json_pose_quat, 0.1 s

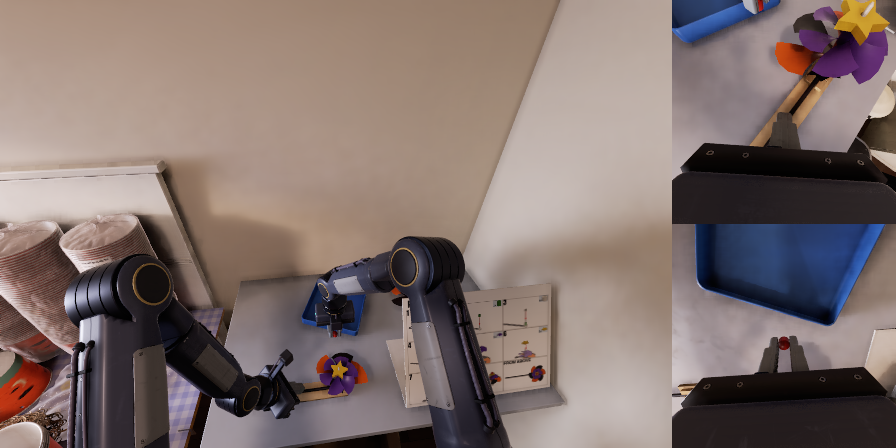R 518 -58 60, -1 0 -100, 1 -100 0, 15. L 381 55 31, 32 -48 -82, -84 -55 0, 0. Base. Camera 61 -10 793, 82 -9 -57, -11 -99 0
{"right": {"position": [0.518, -0.058, 0.060], "rotation": [0.002, 1.000, 0.005, -0.003], "gripper": 0.015}, "left": {"position": [0.381, 0.055, 0.031], "rotation": [0.145, 0.839, -0.452, 0.266], "gripper": 0.000}, "base": [0.000, 0.000, 0.000]}

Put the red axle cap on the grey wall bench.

{"right": {"position": [0.517, -0.057, 0.025], "rotation": [0.001, 1.000, 0.005, -0.001], "gripper": 0.000}, "left": {"position": [0.381, 0.056, 0.029], "rotation": [0.144, 0.840, -0.452, 0.264]}}
